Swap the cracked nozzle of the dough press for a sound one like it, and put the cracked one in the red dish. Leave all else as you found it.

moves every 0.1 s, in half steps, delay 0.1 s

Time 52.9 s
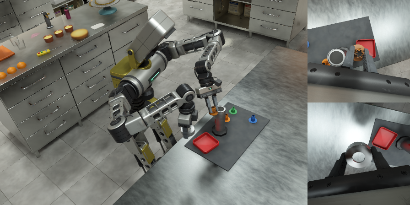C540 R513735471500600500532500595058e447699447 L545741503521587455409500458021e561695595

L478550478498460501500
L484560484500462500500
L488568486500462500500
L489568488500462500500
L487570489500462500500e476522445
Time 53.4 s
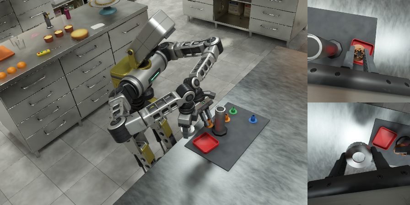C540 R513735471500600500532500595058e447699447 L540757499536587465430500428021e556699580

L487568489500462500500
L487562489500466500500
L488552491500470500500
L493538495500478500500
L495524496500488500500
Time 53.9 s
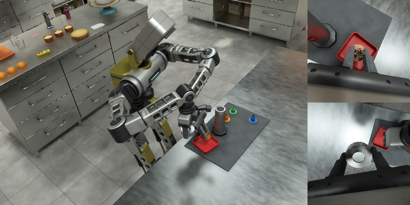C540 R513735471500600500532500595058e447699447 L537773496544587477454500411021e550706567

L499512498500494500500
hold
hold
hold
L498506501
L500514500
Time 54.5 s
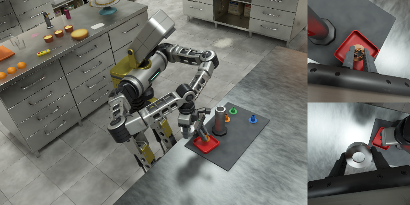C540 R513735471500600500532500595058e447699447 L537775496545587478456500410021e549707566

L499524498
L499532498
L500534500
L500528500
L500518500
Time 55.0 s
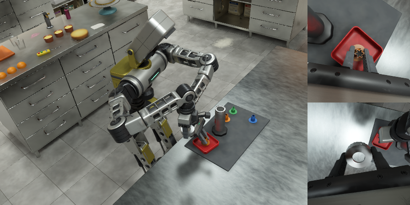C540 R513735471500600500532500595058e447699447 L537782496545587478456500410021e549712565

L500512500499500498525
hold
hold
hold
L500498500
L498488501
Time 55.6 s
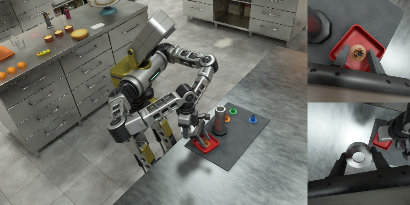C540 R513735471500600500532500595058e447699447 L537784496545586478456500410046e549712565

L497476502
L496460509
L497450520500504500500
L498452542501510502500
L499464564501516502500
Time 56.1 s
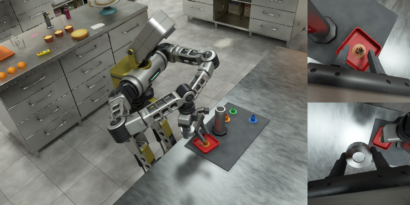C540 R513735471500600500532500595058e447699447 L536773500544586476453500412046e552706570

L501482584500522500500e542468575
L504496597500526500500
L510502600500528500500
L520502594500528500500
L540502581502528499500
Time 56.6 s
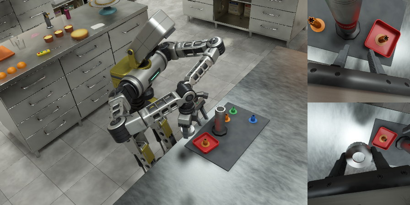C540 R513735471500600500532500595058e447699447 L538771525537586466433499425046e563701595

L559504568502526499500e520496626
L578504557501526502500e508500633
L587502550501528502500e497504630
L585502542500526500500
L575502536499522498500
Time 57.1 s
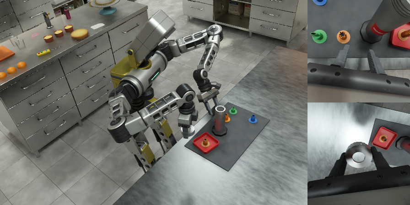C540 R513735471500600500532500595058e447699447 L558772540528586458417499444046e565702628

L553500525502516499500
L534500515502510499500
L516500507
hold
L500500500
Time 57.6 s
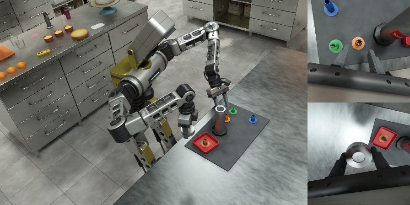C540 R513735471500600500532500595058e447699447 L566772544524586456413500451046e563703637

hold
L502502499
L503508494
L505518488
L508532482
L511542478e511516466
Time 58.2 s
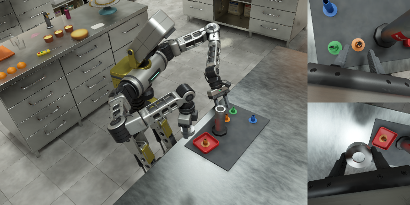C540 R513735471500600500532500595058e447699447 L567776542525586456413500451046e564705634

L512544477e510514465
L513540479
L508528486
L504514491
hold
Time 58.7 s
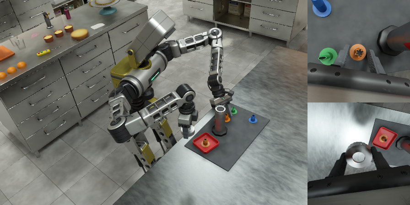C540 R513735471500600500532500595058e447699447 L570785537524586456413500451046e566709627

hold
L500500500500500500471
hold
hold
hold
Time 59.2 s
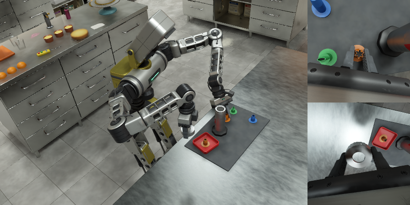C540 R513735471500600500532500595058e447699447 L570785537525586456413500451021e566709627

hold
L500492500
L500482500
L497464499500504500500
L496446497500508500500
L494428497500512500500
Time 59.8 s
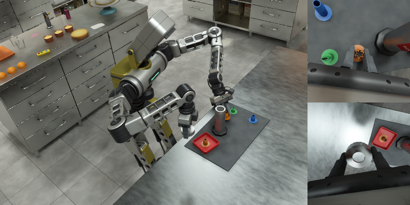C540 R513735471500600500532500595058e447699447 L570777537523586455411500454021e565705629

L493414495500516500500e486454517
L492406493500520500500
L492404493500522500500
L490406494501524502500
L486408492500524500500
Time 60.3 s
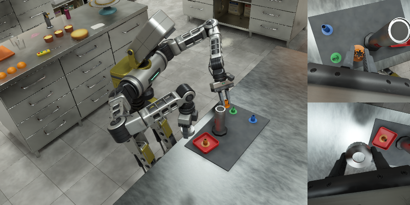C540 R513735471500600500532500595058e447699447 L567753535515586452404500471021e562695633

L477422483500524500500
L467440477500522500500
L462460473500518500500e497476474
L462478473500516500500
L469492478500512500500
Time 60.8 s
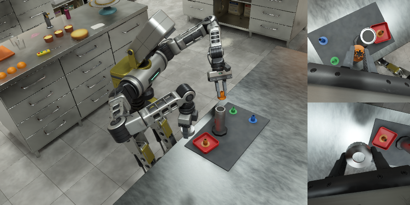C540 R513735471500600500532500595058e447699447 L559738530506587450401500489021e561690629

L479498487500506500500
L490500494
L496500497
hold
hold
L502502495
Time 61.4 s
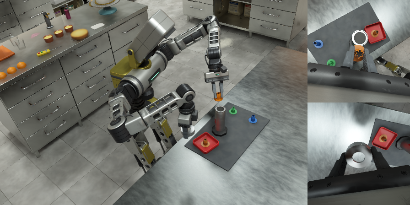C540 R513735471500600500532500595058e447699447 L556738528504587450400500492021e561689627

L502504487
L502506476
L502508467
L502512462
L502516462
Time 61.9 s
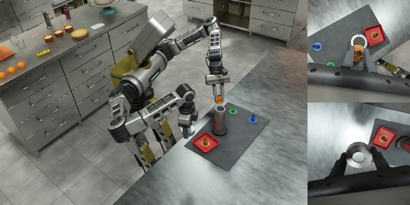C540 R513735471500600500532500595058e447699447 L556739522504587450400500492021e562689620

L501518469
L503518480
L501516490
L501514497
L500510500
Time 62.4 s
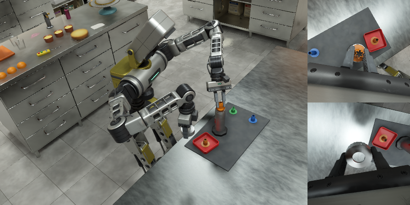C540 R513735471500600500532500595058e447699447 L557744516504587450400500492021e563691615

L500506500500502500535
hold
hold
L500500500
hold
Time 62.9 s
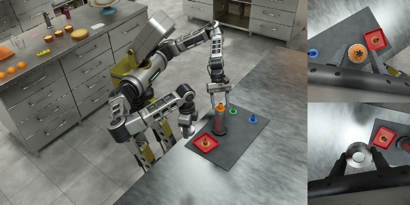C540 R513735471500600500532500595058e447699447 L557745516504587450400500493056e563691615

hold
L501494506497500502500
L502488515492502502529
L504482523487506501500
L507480528480510502500
R508498507 L509484532473512506500
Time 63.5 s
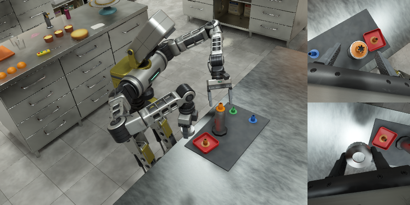C540 R513735471500600500532500595058e447699447 L558742520501581442400499497085e563694624

R519498517500496500500 L509492532469512506500
R532496533500490500500 L510504526468514504500
R544492546500488500500 L509512520468514504500
R556490560500484500500e567478526 L510518517469514506500
R566490569500482500500e577476535 L510518517467514507500
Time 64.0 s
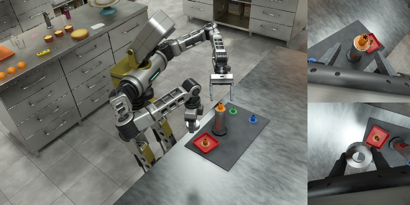C540 R522734481500600500523500597058e459696451 L560743527488561422401495511085e562709642

R568490572500482500500e580480540 L511518519466514505500
R569490574502482499500e580488545 L511518519468514504500
R569490574502480499500e578488553 L509520516468514504500
R568490572500480500500e574488559 L506522510468514504500
R568490572499480498500e570488564 L501526506468514504500
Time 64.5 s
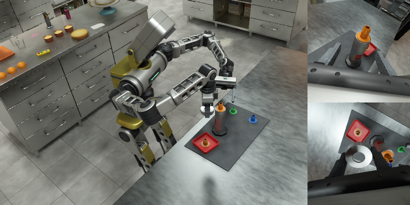C540 R541731501499600500506500600058e481691465 L562748531475534409403495525085e558726651

R567490570501482497500 L499528503468514504500
R560492563502484499500 L497526499470512503500
R550494552500486500500 L496524497474510503500
R535494538499490498500 L495518496482506501500
R523496524499494498500 L496510497489504501500
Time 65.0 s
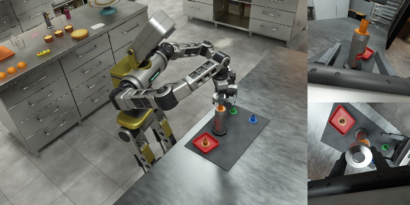C540 R555729516500600500492500600058e495690481 L562754531466511407406500535085e555741649

R510498510 L497504499
hold
hold
hold
hold
R500502500 L496508493
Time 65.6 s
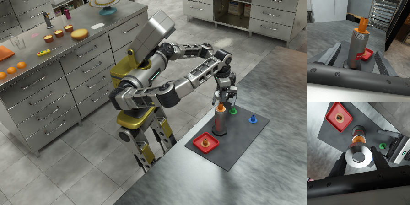C540 R557729518500600500491500600058e496690483 L562755531464509407407500536085e554742649

R500508500 L492516482499500498500
R500514500 L488524466
R500518500 L484530454
R500520500 L479530445e511520455
R500522500 L477526442e512516452
